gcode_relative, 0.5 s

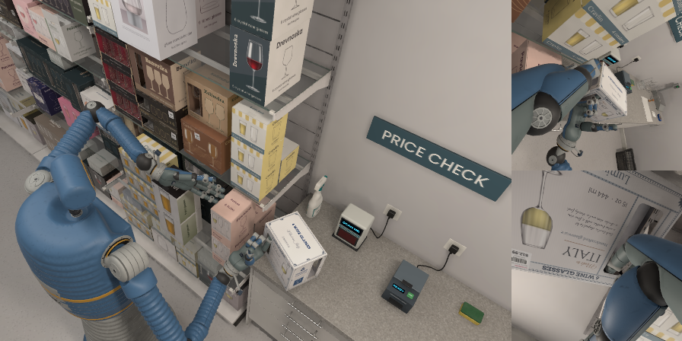R 551 -558 232, 16 -23 96, 98 -7 -18, 108, tips 31 -18 196, 27 167 197, 10 65 103, -19 60 95. L 430 -259 393, -36 -92 -16, -87 26 43, 46, tips 92 -165 118, 47 -229 155, 7 -245 163, -30 -226 162. Camera -297 -1078 1735, 57 40 -72, 62 -78 6

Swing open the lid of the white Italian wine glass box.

T1 G91 G1 X0.0 Y0.0 Z0.5 A0.0 B0.0 C0.0 S107.5
T2 G91 G1 X9.9 Y-29.2 Z-12.4 A1.6 B0.8 C-1.6 S45.2
